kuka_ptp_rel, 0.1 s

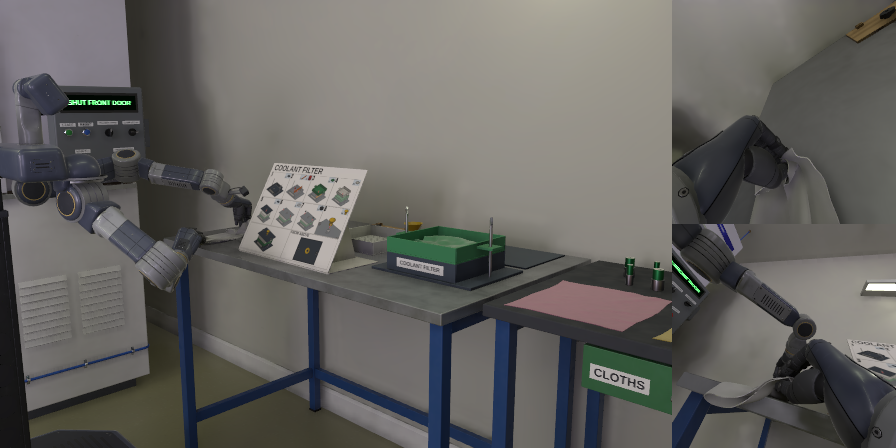R joints 69 60 -130 107 -107 -52 165, 468 -65 884, 71 67 -22, 29 0 96, 0, tips 15 43 124, 22 52 126, 6 52 126, -13 48 122, -27 49 109. L joints -10 99 -113 43 62 -69 85, 709 -23 890, 23 7 -97, -91 -35 -24, 0, tips 15 -35 124, 20 -47 124, 4 -45 124, -13 -47 122, -27 -49 110. Torso joints 444. Base. Camera -495 -1821 1270, 66 73 -17, 74 -67 -1

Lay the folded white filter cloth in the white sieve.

L: SET_thumb({thumb_x -0.5, thumb_y 12.4, thumb_z 3.5})
L: SET_index({index_x 0.6, index_y -12.7, index_z 3.1})
L: SET_middle({middle_x -0.4, middle_y -9.7, middle_z 1.5})
L: SET_ring({ring_x 0.0, ring_y -9.1, ring_z 0.0})
L: SET_little({little_x -0.6, little_y -7.6, little_z 0.5})
